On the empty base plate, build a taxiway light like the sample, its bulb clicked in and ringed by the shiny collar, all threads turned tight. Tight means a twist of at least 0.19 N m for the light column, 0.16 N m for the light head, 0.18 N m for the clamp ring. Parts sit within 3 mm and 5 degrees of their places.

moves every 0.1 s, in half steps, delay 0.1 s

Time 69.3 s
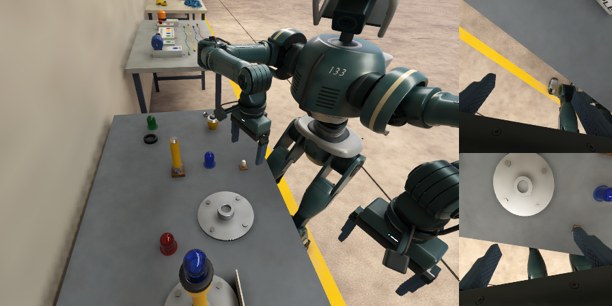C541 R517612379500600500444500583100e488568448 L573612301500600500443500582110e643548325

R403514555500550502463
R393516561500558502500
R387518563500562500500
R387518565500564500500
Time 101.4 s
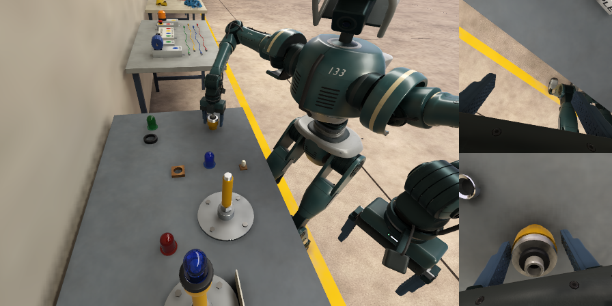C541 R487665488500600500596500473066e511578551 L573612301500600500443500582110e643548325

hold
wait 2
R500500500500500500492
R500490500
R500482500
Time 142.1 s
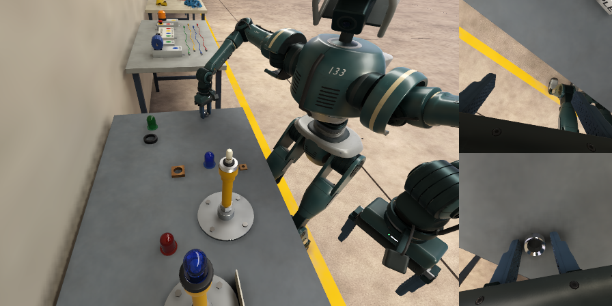C541 R476670514500600500442500419038e523576558 L573612301500600500443500582110e643548325

hold
hold
R500498500500500500494
R500490500
R500482500
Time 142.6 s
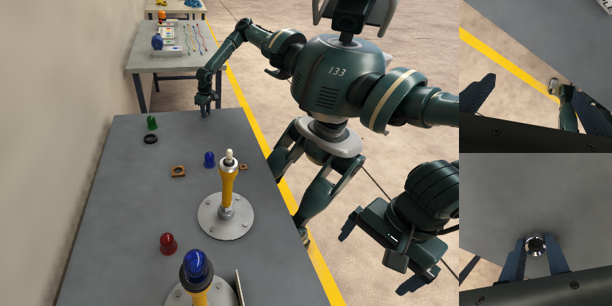C541 R476670514500600500442500419028e523576558 L573612301500600500443500582110e643548325

R500478500
R500478500
R500486500
hold
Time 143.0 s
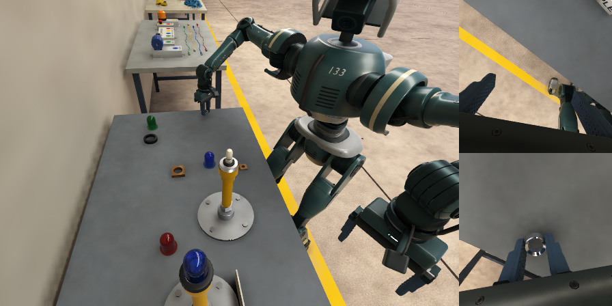C541 R476666514500600500442500419028e525576559 L573612301500600500443500582110e643548325

hold
hold
R502492484
R506482464
R511466440e486508496
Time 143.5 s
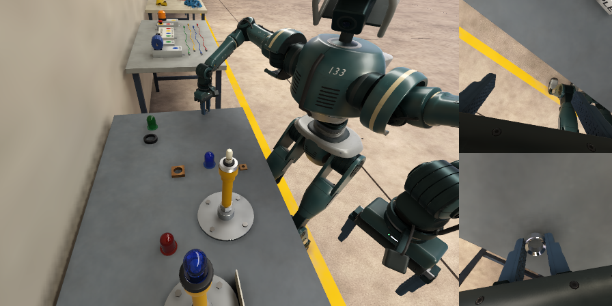C541 R476665513500600500442500419028e525575559 L573612301500600500443500582110e643548325

R515454422e476512490
R517440406
R521430396
R521424392
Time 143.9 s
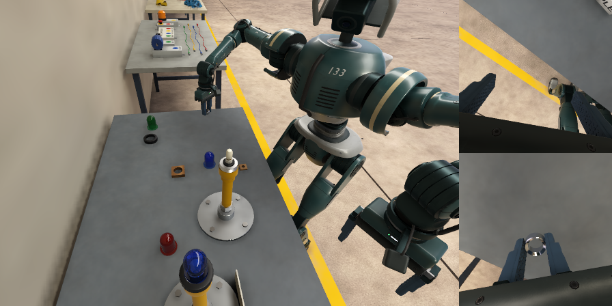C541 R479655497500600500442500419028e520577556 L573612301500600500443500582110e643548325

R519424394
R519424394
R521424394
R521426394500502500500e419484417 Le502500500
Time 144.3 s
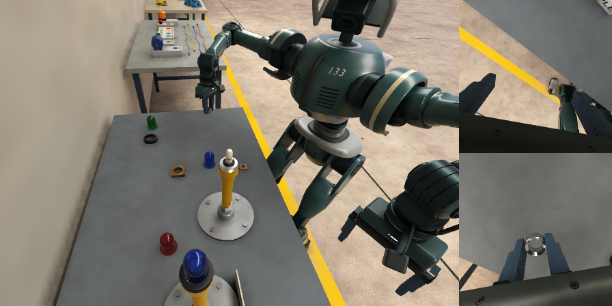C541 R484638474500600500442500419028e504578546 L573612301500600500443500582110e643548325

R521428392e423472407
R519428390
R521430390498500500500
R521434388
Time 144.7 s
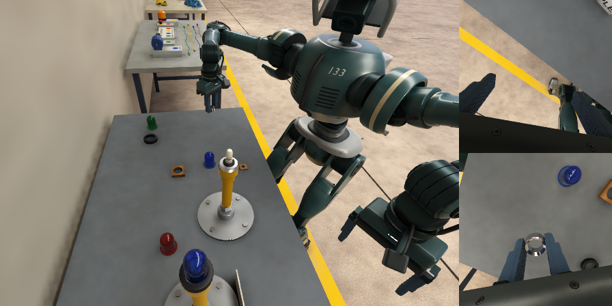C541 R488622451500600501441501419028e487574525 L573612301500600500443500582110e643548325

R523438386
R523440384
R523444382
R523446380
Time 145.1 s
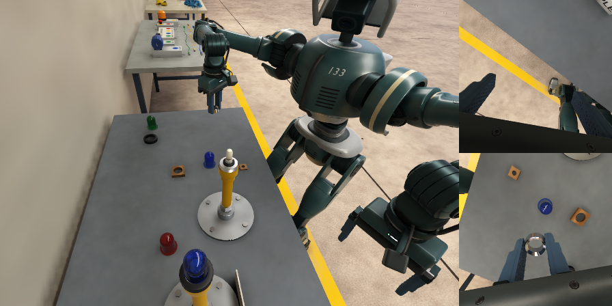C541 R493608426500600500441500419028e479566499 L573612301500600500443500582110e643548325

R523450380
R523456378
R525462376
R525468374
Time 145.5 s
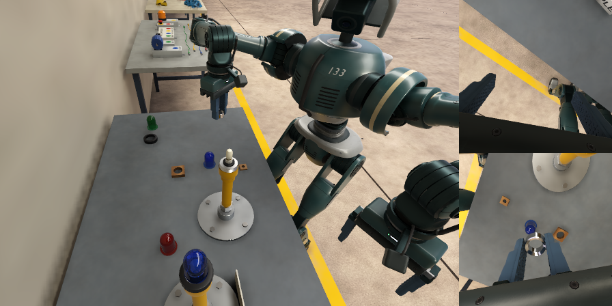C541 R498597400501600501441501419028e480559472 L573612301500600500443500582110e643548325

R523476376
R521488388
R517500404
R511512432
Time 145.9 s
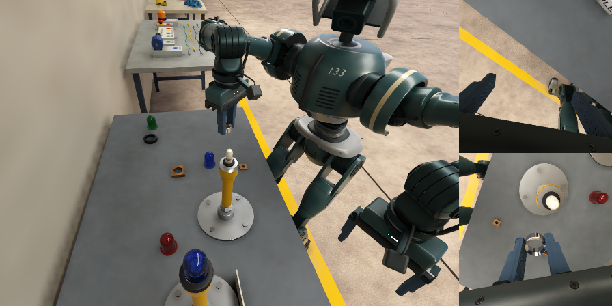C541 R504592374501600501441501419028e492555447 L573612301500600500443500582110e643548325

R504520460
R500516484
hold
hold
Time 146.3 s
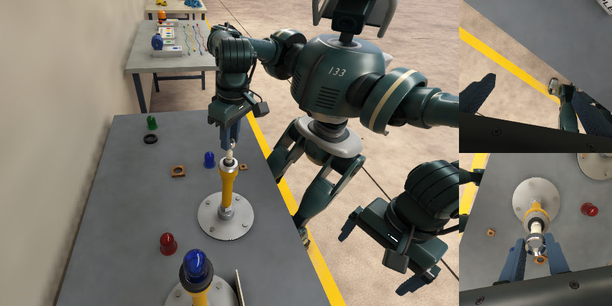C541 R505594364501600500441500419028e498556438 L573612301500600500443500582110e643548325

hold
R500506498
R502514496
R502528496
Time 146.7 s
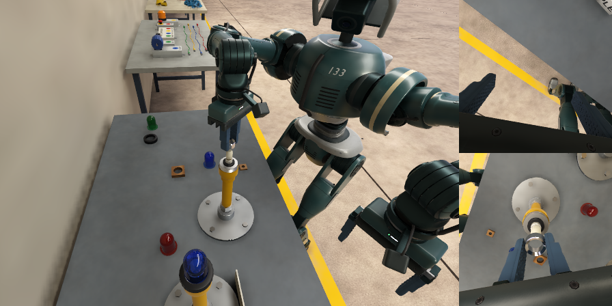C541 R505595364501600500441500419028e498556438 L573612301500600500443500582110e643548325

R500540500
R498544502
R500542500
R500534500
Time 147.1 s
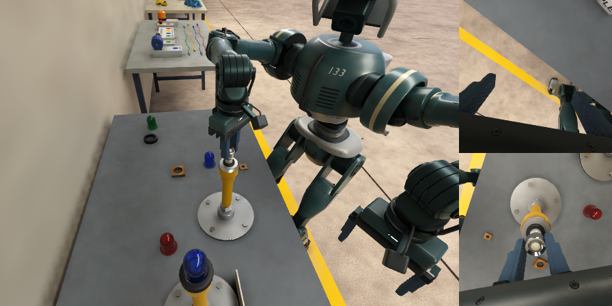C541 R506603364501600500441500419028e497560438 L573612301500600500443500582110e643548325

R500524500
R500512500
R500504500
hold
